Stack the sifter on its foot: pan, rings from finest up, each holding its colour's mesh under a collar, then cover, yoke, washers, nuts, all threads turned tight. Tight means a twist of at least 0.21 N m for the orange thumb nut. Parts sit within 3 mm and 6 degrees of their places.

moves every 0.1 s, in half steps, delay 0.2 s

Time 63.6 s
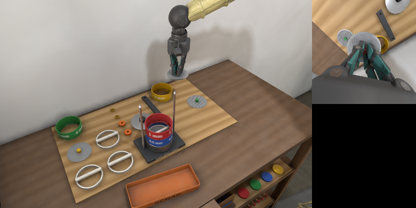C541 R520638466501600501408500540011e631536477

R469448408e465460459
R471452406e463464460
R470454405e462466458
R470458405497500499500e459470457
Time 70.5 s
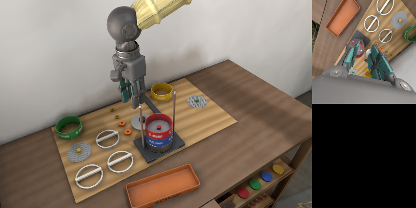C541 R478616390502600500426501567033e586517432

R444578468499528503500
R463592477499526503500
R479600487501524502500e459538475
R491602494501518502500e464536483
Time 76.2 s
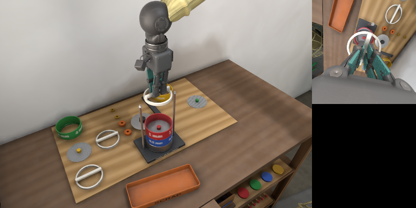C541 R500616402501600500445501583009e603509439

R499578498e471520500
R498586501e467524501
R500584500e468526502
R502576499e469526501
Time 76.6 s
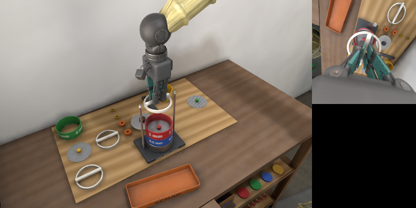C541 R499626402502600500445501583009e599512439

R502560499
R502542499
R500524500
R500514500
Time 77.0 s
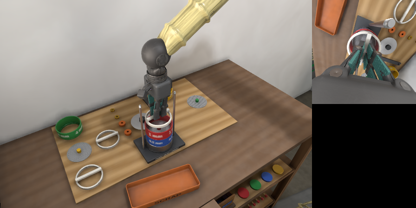C541 R500643402502600500445501583009e592518439

R500508500
hold
R502502499
hold
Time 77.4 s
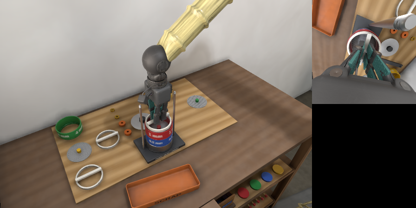C541 R500647402501600500445501583009e590519440

hold
R499502498
hold
R500504500
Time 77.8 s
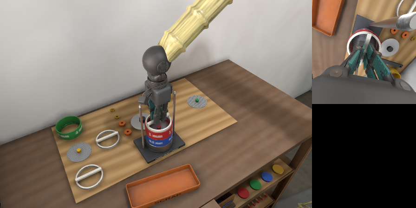C541 R500647402501600500445501583009e590519440

hold
hold
hold
R502520499
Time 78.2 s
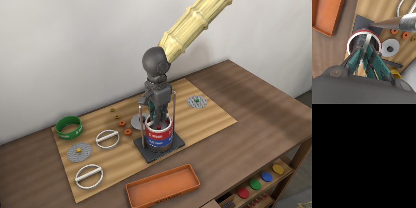C541 R500648402501600500445501583009e589520440

R502538499
R500538500
R498522501
R502508499
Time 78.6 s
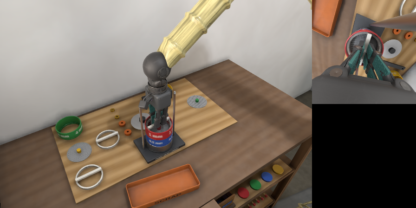C541 R500653402501600500445501583009e588522440

hold
hold
hold
R499500498500500500523
hold
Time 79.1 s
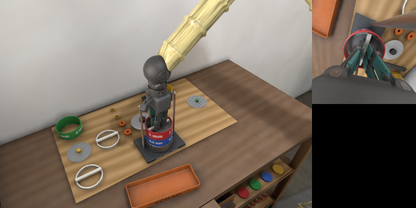C541 R500655402501600500445501583009e586523440

hold
hold
R500482500
R500450500e522476497
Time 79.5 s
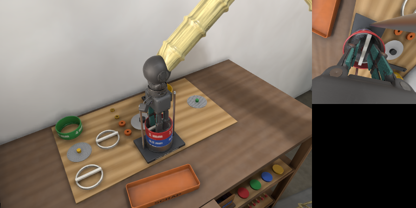C541 R500655402501600500445501583033e586523440

R501420502500498500500e535464498
R501402504500494500500e544464504
R500404522500488500503
R501420552500482500503
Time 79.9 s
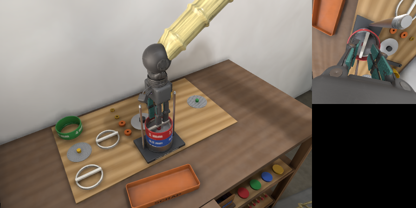C541 R500643403501600500444501583033e591518440

R503448583500478500514
R505480600500476500500
R504508606502476499518e530534555
R504524606502478499500e524536549
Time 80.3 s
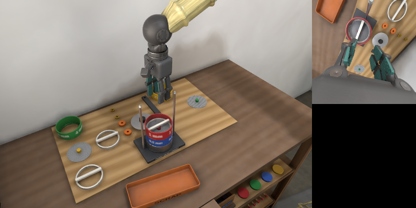C541 R500628415500600500433500574050e602516447

R504532603500478500520e521542549
R508540601500476500500
R505546598502476499520
R503552594502478499500
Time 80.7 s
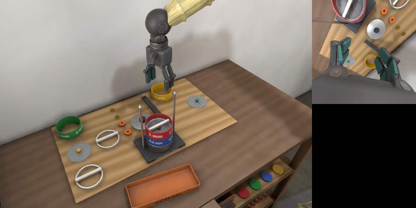C541 R501633438501600499421501561081e608524459

R503556590501478502519
R504560589501478502500
R505566586503478501506
R503572580503478501500e497550528
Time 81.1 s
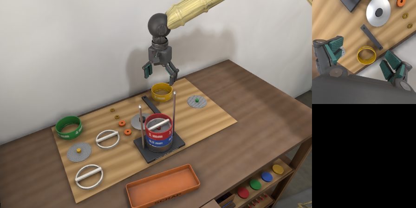C541 R503645459501600499411501546111e611536469

R501576567500478500500e494550523
R502578554500480500500
R503570537501484502500
R501552519501488502500
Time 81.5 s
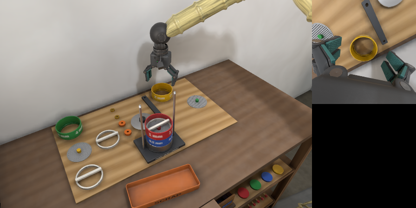C541 R503661475502600499405502531112e611548476

R501532504
R501514497503498501500
hold
hold
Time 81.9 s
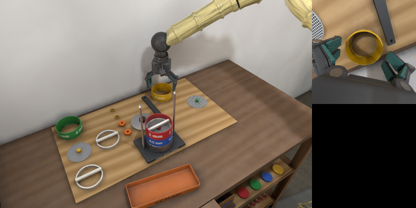C541 R504671479501600499403501524112e609556479

R500500500
hold
hold
R499516498
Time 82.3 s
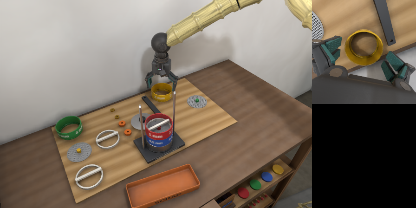C541 R504671479501600500403501523112e609556478

R500532500
R500534500
R500522500
R502512499
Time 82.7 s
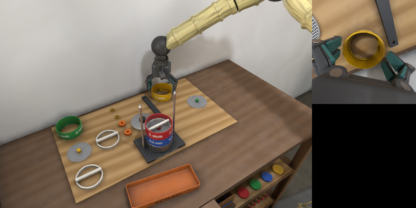C541 R504676479501600500403501523112e608558479

hold
R499502498
R499500498500500500480
hold
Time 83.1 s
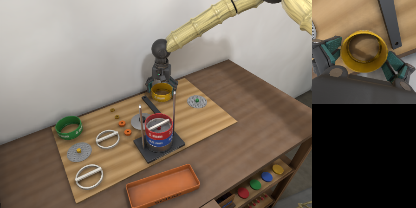C541 R504678479501600500403501523112e607559479

hold
hold
R500494500
R499468498
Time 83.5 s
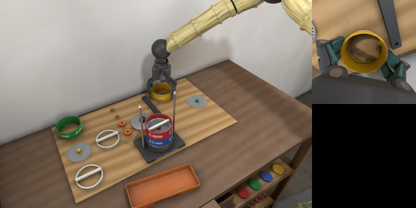C541 R504678479501600500403501523102e607559479

R498438494
R499414481e518454490
R500406468e517448486
R499406455e515446483
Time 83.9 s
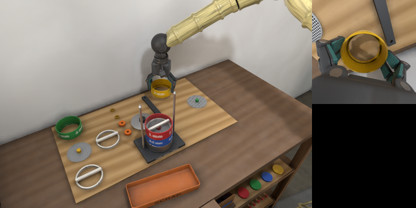C541 R504670478501600500403501524102e609556479

R498412443e511450481
R496416433e506452477
R494420427e502454474
R496426423e501454473
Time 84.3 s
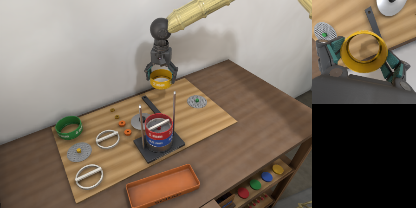C541 R503650468501600501403500523102e613545475

R497430420e498456472
R496434416e494458470
R495438414e493460468
R494442412497500499500e490462468
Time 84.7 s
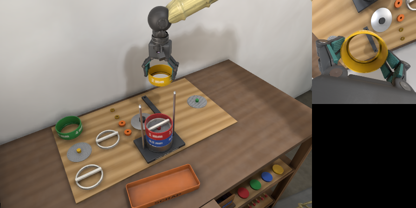C541 R502634452501600501403501523102e613535469

R495444410
R496446408
R497452406
R496458404
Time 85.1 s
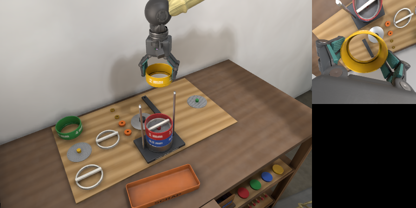C541 R501622433501600500403501524102e611526462

R495464402
R495480407e474472455
R496496418
R496514447
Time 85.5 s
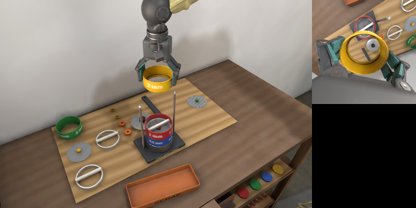C541 R500613412501600500403501524102e607519453

R499524477
R501520497
R501510502
hold
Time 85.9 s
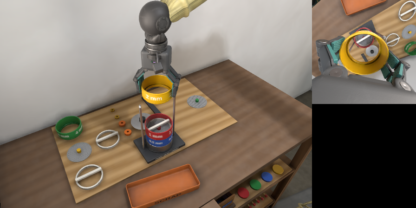C541 R499616402501600500403501524102e602516448

hold
hold
hold
hold
R499526498
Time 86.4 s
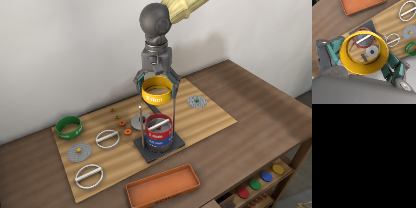C541 R500617402501600500403501524102e602517448

R499554498
R500578500
R500586500e469526501
R502586499
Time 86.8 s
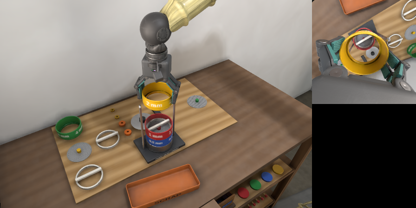C541 R499625402501600500403501524102e600519449

R501578497
R502562499
R500544500
R500528500
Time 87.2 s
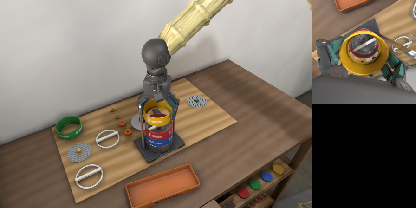C541 R500643402501600500403501523102e593525449

R502514499
R502506499
hold
R500502500
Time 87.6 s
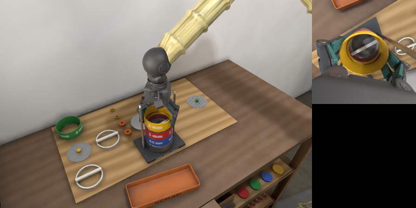C541 R500648402501600500403501524102e591528450

hold
R499502498
hold
R500506500
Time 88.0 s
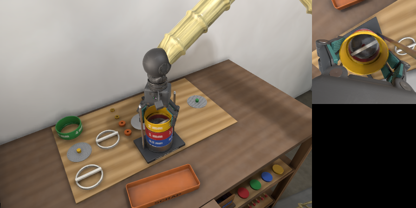C541 R500649402501600500403501524102e591529450

R500510500
hold
hold
R502502499502500499510
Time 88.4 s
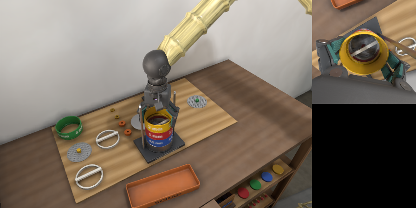C541 R500650402501600499403501524102e590529450

hold
R499500498500500500500
hold
R500494500
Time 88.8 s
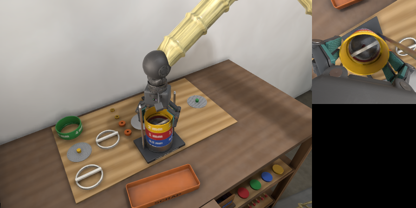C541 R500651402501600500403501524112e590529450

R500470500e513482494
R500438500
R502410499
R500402500
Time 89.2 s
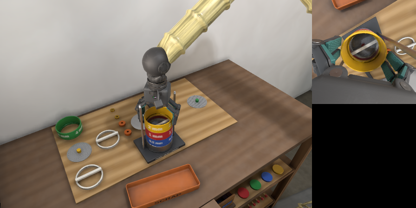C541 R499646402501600500403501524112e591528449

R494410499500502500500
R489424498e517472486
R488446496502502499500e506478484
R488468496
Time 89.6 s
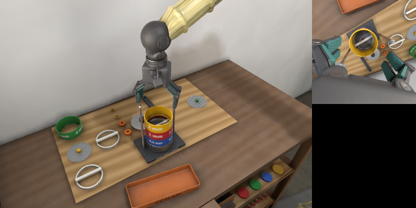C541 R499625402501600500403501524112e599520448

R492488498
hold
hold
R500498500
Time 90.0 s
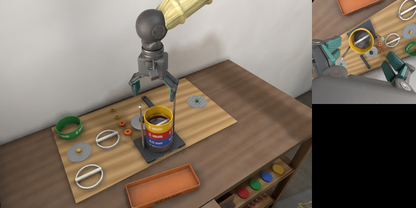C541 R497621402501600500403501525112e599518447

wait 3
R500500500
hold
hold
R501500502
R502500503 B500500502
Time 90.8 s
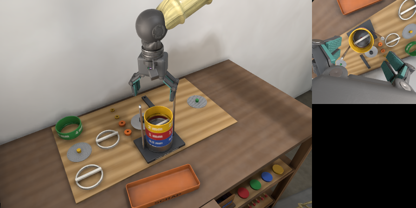C541 R497621402501600500403501525112e599518447

R503500505500502500500 B500500505
R504500507 B500500508
R506500508500502500500 B500500511
R509500513500502500500 B500500513
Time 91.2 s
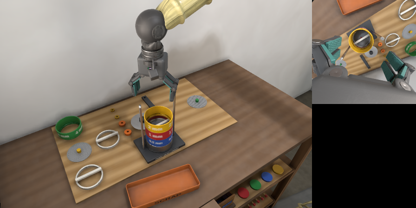C541 R496621402501600500403501525112e598518447

R511500519500504500500 B500500515
R515498526500506500500 B500500517
R517498529500506500500 B500500519
R520500533500506500500 B500500520
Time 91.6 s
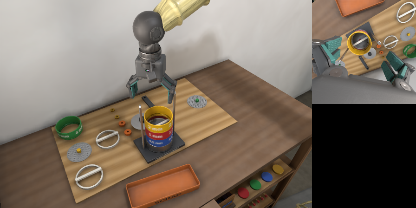C541 R495621399501600500403501523112e596518447

R521502539500506500500 B500500522
R523500542500508500500e531496520 B500500523
R525498544502508499500e532494519 B500500523
R526498545502508499500e534498523 B500500523
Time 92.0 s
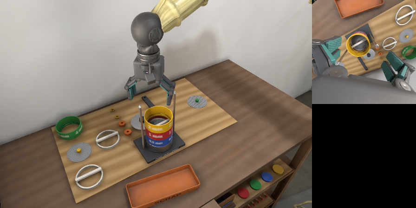C541 R494621397501600500402501522112e593519448

R527500547500508500500e535500527 B500500523
R526500550500510500500e538500528 B500500523
R527500547500510500500e535500527 B500500522
R526500545499508498500e535502527 B500500521
